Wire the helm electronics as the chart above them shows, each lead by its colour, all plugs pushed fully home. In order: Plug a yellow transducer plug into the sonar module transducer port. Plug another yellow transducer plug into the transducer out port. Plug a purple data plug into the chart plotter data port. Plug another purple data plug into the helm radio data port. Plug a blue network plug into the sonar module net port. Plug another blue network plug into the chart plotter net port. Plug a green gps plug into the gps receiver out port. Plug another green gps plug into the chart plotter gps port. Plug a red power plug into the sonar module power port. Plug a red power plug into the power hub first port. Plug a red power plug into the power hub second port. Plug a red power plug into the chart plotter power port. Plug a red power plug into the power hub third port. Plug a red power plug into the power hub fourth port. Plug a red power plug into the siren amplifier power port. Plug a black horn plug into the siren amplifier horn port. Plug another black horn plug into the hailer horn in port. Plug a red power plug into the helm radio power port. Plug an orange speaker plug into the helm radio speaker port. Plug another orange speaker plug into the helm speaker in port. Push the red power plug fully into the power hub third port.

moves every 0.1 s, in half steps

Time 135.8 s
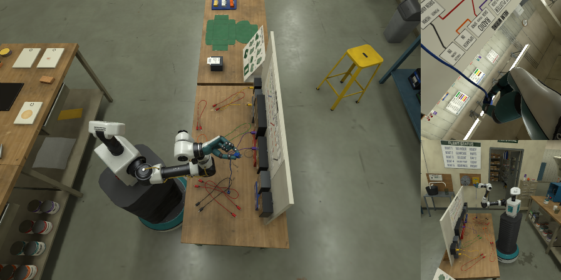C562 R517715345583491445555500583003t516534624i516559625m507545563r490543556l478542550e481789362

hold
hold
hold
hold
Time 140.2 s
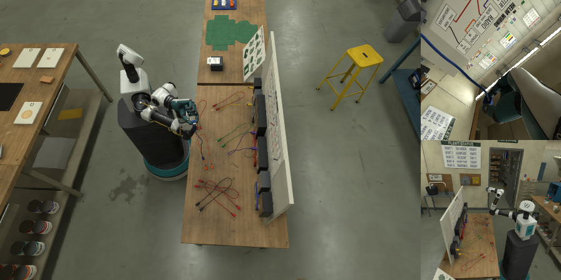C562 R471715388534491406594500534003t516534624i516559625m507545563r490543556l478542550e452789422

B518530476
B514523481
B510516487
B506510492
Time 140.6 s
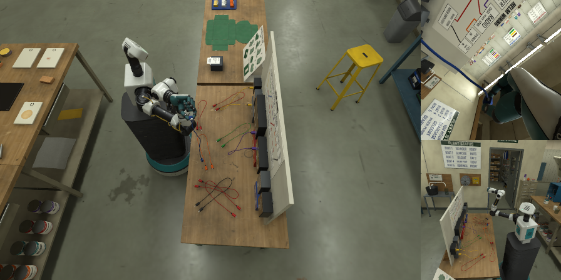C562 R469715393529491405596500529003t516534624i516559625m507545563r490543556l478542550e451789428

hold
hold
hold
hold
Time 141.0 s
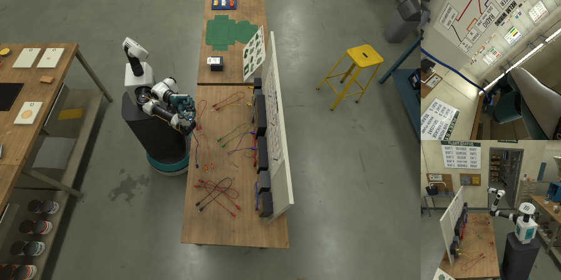C562 R468715393528491404596500528003t516534624i516559625m507545563r490543556l478542550e451789429

hold
hold
hold
hold
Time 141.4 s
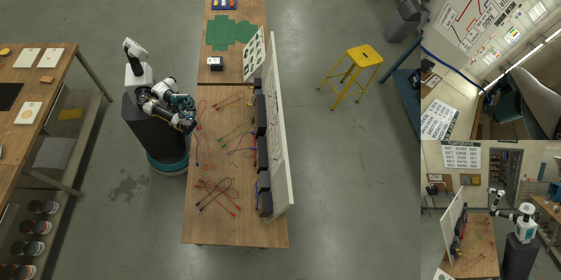C562 R468715394528491405596500529003t516534624i516559625m507545563r490543556l478542550e452789430

hold
hold
hold
hold
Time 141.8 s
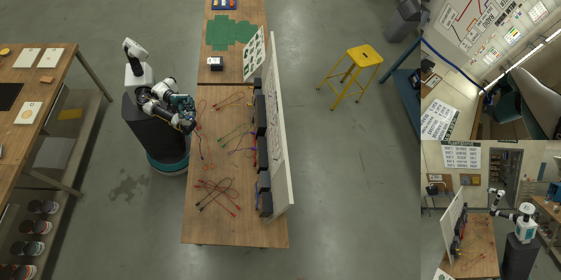C562 R468715394528491405596500528003t516534624i516559625m507545563r490543556l478542550e452789430

hold
hold
hold
hold
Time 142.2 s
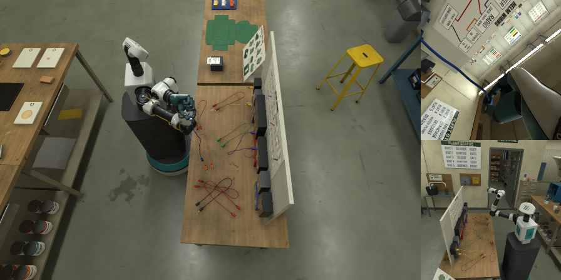C562 R468715394528491405596500528003t516534624i516559625m507545563r490543556l478542550e452789430

hold
hold
hold
hold
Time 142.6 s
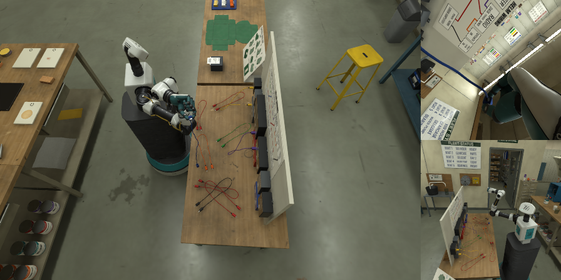C562 R468715394528491405596500528003t516534624i516559625m507545563r490543556l478542550e452789430

hold
hold
hold
hold
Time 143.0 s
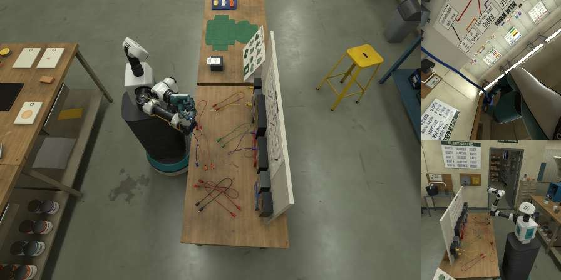C562 R468715394528491405596500528003t516534624i516559625m507545563r490543556l478542550e452789430

hold
R511492501503494503500
R527490496505486506500
R542490495509480508500
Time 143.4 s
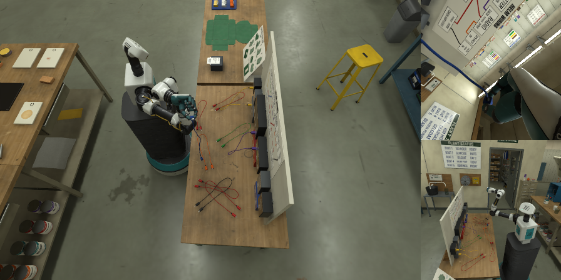C562 R471715393533493406595502532003t516534624i516559625m507545563r490543556l478542550e451788429

R548490492510480510500
R549488491512478511500
R551488493510476510500
R549488494510476510500
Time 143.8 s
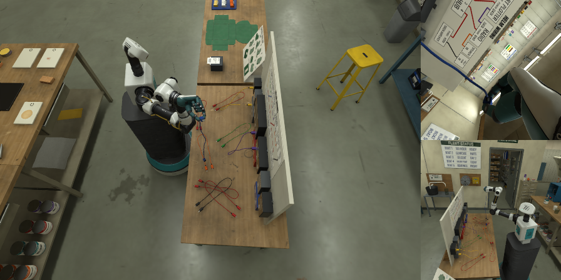C562 R482714391546504411588505546003t516534624i516559625m507545563r490543556l478542550e451783429

R549490491510476510500
R549490491512474508500
R549492491511474507500
R549490491509474505500
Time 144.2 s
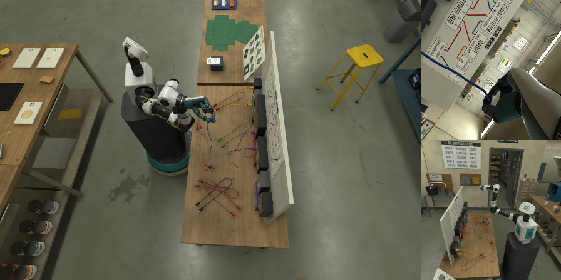C562 R493713389560514421579506561003t516534624i516559625m507545563r490543556l478542550e450777428

R549492491509474505500
R552492492511472504500
R549496491512472503500
R545506492512474503500
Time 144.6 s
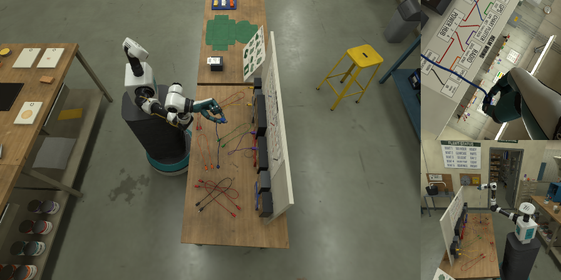C562 R505713387573522435566504575003t516534624i516559625m507545563r490543556l478542550e448770427

R538520493510478502500
R527552496506484501500
R513578497
R502588499
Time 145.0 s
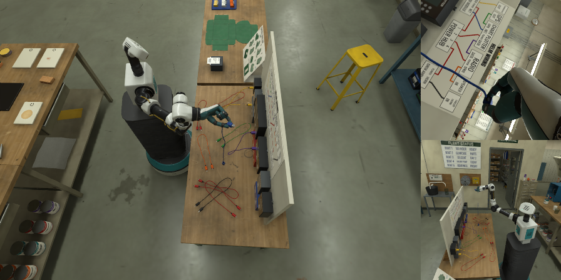C562 R511721386579526445557500582003t516534624i516559625m507545563r490543556l478542550e444778420

R497578503500498500500
R497552505
R495528507
R498514507
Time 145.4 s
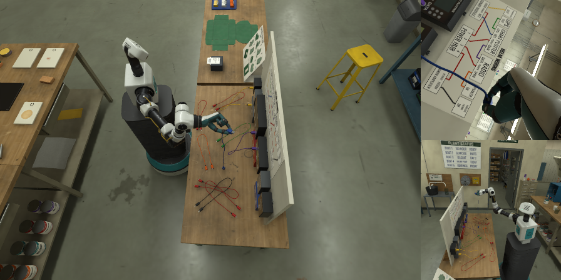C562 R511735386580526445557500582003t516534624i516559625m507545563r490543556l478542550e434791410

R498512504
R498510501
R496510501
R497510503
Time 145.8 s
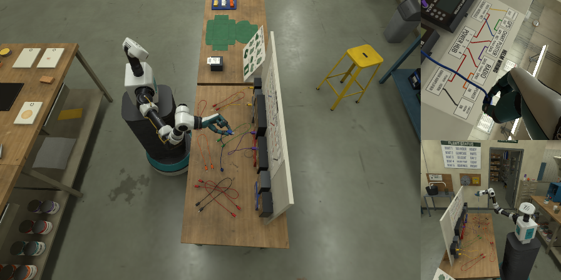C562 R511739386580526445556500583003t516534624i516559625m507545563r490543556l478542550e429793407

R498510504
R498510504
R498510504
R496506501
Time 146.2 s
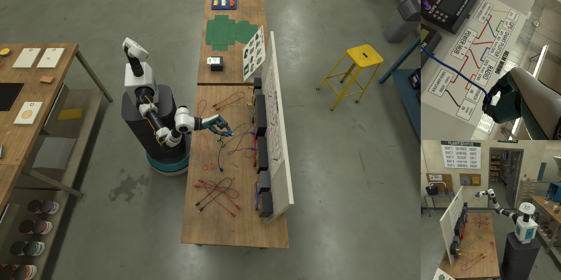C562 R511742386580526445556500583003t516534624i516559625m507545563r490543556l478542550e424795404

R497502503
hold
hold
R500496503
